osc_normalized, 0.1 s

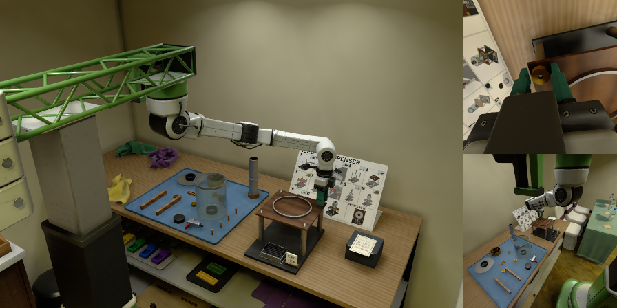R 760 -434 170, 0 0 -100, -100 3 0, 36. Base. Camera -685 -869 1073, 77 47 -42, 51 -86 -2

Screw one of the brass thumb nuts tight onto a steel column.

[-0.004, 0.000, -0.001, -0.002, -0.003, 0.315, 0.23, 0.000, 0.000, 0.000]
